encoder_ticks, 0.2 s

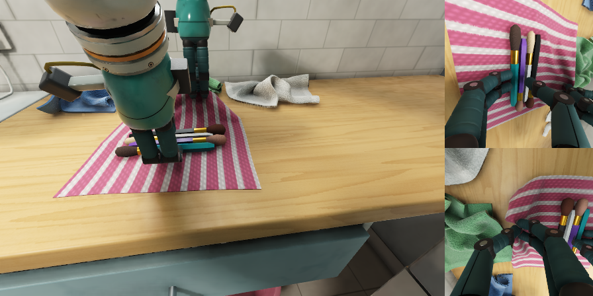R joints 91 22 -67 49 83 -91 -132, 581 -43 934, -1 0 -100, -100 7 1, 0, tips 0 -5 145, 12 6 146, -12 6 146. L joints 103 37 -100 117 -124 69 108, 444 15 910, 50 -4 -86, 86 -7 50, 20, tips 0 19 146, 12 -18 147, -12 -18 146. Torso joints 485. Base. Head -11 35. Camera 195 -17 1058, 80 -16 -57, -19 -98 0
3082,2295,1287,2600,2990,1017,548,0,0,-5,145,12,6,146,-12,6,146,3224,2464,905,3374,640,2835,3281,20,0,19,146,12,-18,147,-12,-18,146,485,0,0,2048,1922,2445

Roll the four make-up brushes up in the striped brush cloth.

3082,2294,1287,2600,2990,1017,548,0,0,19,130,12,-14,136,-12,-13,136,3223,2465,907,3354,646,2823,3260,20,0,19,146,12,-18,147,-12,-18,146,485,0,0,2048,1922,2445
